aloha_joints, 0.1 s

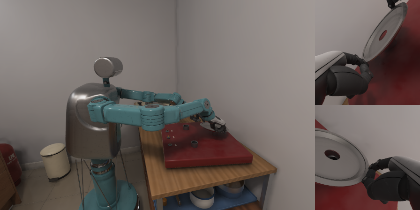R joints 107 45 -96 74 -106 54 -138, 702 -298 116, 1 11 -99, 100 -8 0, 0, tips 32 78 95, 29 110 121, 5 40 64. L joints 91 -5 -75 60 33 -68 48, 678 -83 102, 19 5 -98, -94 31 -16, 0, tips 33 -78 95, 29 -109 122, 5 -40 64. Torso joints 194. Base. Camera 265 -962 529, 17 94 -29, 98 -19 -5
[1.584, -0.086, -1.308, 1.055, 0.584, -1.195, 0.835, 0.00, 0.033, -0.078, 0.095, 0.029, -0.109, 0.122, 0.005, -0.040, 0.064, 1.861, 0.784, -1.672, 1.287, -1.844, 0.942, -2.409, 0.00, 0.032, 0.078, 0.095, 0.029, 0.110, 0.121, 0.005, 0.040, 0.064, 0.194, 0.000, 0.000, 0.000]

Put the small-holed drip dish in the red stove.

[1.587, -0.108, -1.355, 0.992, 0.607, -1.126, 0.837, 0.00, 0.033, -0.078, 0.095, 0.034, -0.115, 0.119, 0.005, -0.040, 0.064, 1.829, 0.763, -1.673, 1.243, -1.832, 0.904, -2.448, 0.00, 0.032, 0.078, 0.095, 0.033, 0.107, 0.122, 0.005, 0.040, 0.064, 0.194, 0.000, 0.000, 0.000]
